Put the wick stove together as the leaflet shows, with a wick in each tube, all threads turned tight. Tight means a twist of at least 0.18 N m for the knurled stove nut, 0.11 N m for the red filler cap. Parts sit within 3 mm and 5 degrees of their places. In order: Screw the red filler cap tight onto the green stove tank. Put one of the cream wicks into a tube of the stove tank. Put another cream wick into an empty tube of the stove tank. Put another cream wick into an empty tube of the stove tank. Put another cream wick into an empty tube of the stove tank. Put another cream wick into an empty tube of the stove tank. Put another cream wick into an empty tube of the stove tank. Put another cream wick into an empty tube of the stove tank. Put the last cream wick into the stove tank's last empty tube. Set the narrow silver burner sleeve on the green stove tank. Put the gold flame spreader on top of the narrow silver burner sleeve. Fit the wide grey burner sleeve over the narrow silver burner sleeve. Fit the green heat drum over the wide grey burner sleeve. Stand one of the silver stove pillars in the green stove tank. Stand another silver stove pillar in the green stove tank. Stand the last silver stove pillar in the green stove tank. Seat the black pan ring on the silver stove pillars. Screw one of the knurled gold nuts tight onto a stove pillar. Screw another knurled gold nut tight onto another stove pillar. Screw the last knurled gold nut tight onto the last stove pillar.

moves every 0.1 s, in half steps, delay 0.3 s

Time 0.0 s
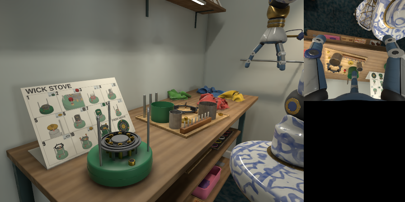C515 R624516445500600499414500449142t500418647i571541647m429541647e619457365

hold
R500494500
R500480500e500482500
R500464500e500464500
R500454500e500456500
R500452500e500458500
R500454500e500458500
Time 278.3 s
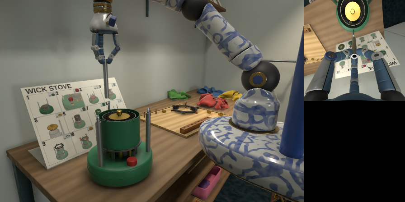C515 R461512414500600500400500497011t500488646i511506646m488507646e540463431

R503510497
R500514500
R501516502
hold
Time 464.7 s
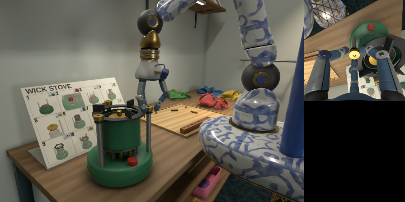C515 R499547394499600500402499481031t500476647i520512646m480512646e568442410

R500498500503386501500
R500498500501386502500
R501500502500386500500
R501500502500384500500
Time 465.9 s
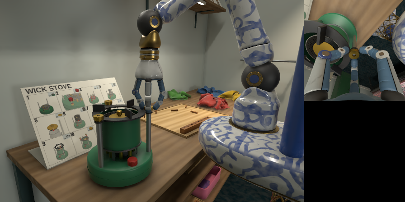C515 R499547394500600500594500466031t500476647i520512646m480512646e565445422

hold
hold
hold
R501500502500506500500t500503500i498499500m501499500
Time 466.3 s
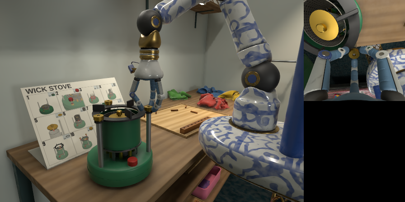C515 R499547394500600500596500527031t500476647i520512646m480512646e563448428

R501500502500516500500t500505500i496498500m503498500
R500500500500540500500
R500500500500568500500t500503500i497498500m503498500
R500500500500592500500i499499499m501500500
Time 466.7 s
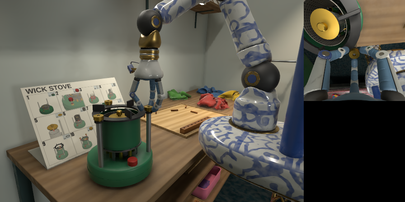C515 R499547394500600500597500524030t500478647i520511646m480512646e563447427

R500500500499606498500t500505498i494497497m505497498
R500500500499612498500t500509496i489495495m509494495
R500500500500614500500t500510495i488494494m511493494
R500498500500612500500m510493495
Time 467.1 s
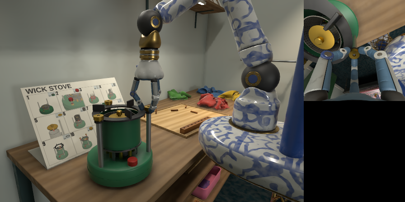C515 R499547394500600500595500469025t500480647i517509646m482511646e565445421

R500498500499612498500
R500498500499614498500
R500498500500612500500i489495495
R500498500500612500500
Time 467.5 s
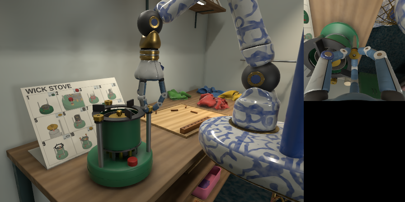C515 R499547394500600500539500408021t500482646i516509646m484510645e566444415

R500500500499614498500
R498500501497614499500
R498498501500612500500
R500498500500612500500
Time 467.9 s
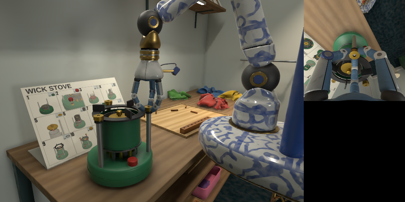C515 R499547394500600500456500410021t500482646i516509646m484510646e567443412

R500500500499608498500
R501498502499588498500
R499498503500566500500
R501500502500556500500
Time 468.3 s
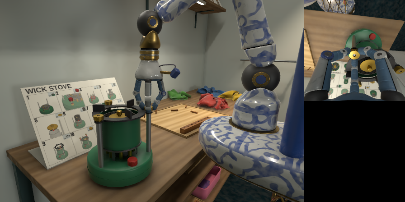C515 R499547394500600500404500474021t500482646i516509646m484510645e567443409

R501498502500554500500
R500498500500552500500
R501500502500552500500
R501498502500552500500
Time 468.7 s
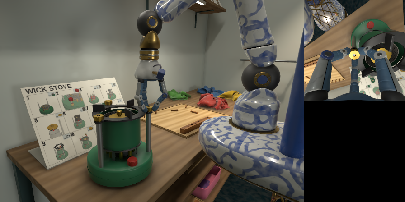C515 R499547394500600500403500524021t500482646i517509646m484510645e567443408

R501498502500552500500i487496494m508493495
R501498502500554500500
R501498502500554500500
R501498502498552501500
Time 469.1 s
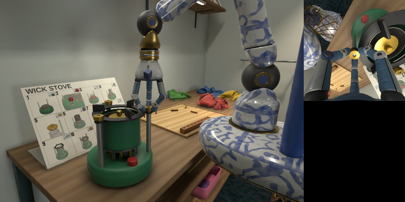C515 R499547394500600500420500560021t500481646i517509646m484510645e568442407

R501498502498552501500
R501498502500554500500
R500498500499554498500
R501498502499554498500i487497494m507492496
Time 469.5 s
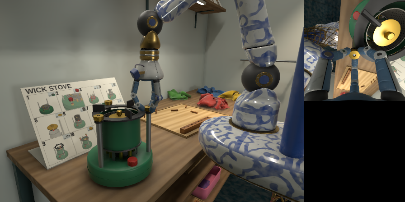C515 R499547394499600500450500586021t500481646i517508646m484510645e568442406

R501498502500550500500
R500498500500538500500
R501498502500526500500i486500495m506490496
R501500502500520500500
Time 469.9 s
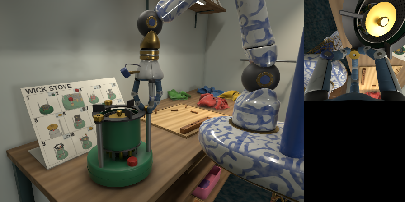C515 R499547394500600500488500599022t500481646i517507646m485511645e568442406

R503500501500518500500i486502495m505488495
R500498500500494500500
Ri489497495m505487495
hold
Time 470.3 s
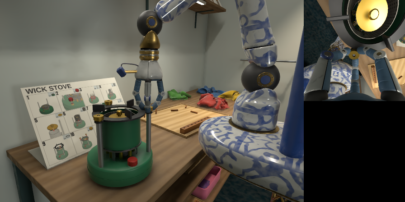C515 R499547394500600500507500600021t500481646i515509645m485512645e568442406

Ri491495496
hold
Rt500506498i495497498m505496498
Rt500501500i499500500m502501500
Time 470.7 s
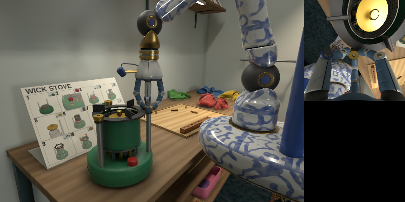C515 R499547394500600500503500600022t500481646i514511645m483509645e568442406

Rt500499500i500501500m500503500
R502500499500498500500t500498500i501501500
R502500499500488500500t500498499i501501499m499502499
R502500499500470500500t500497500i502501499m498502500
R500500500500464500500t500497500i503502499m497502500
R500500500500478500500m498501500
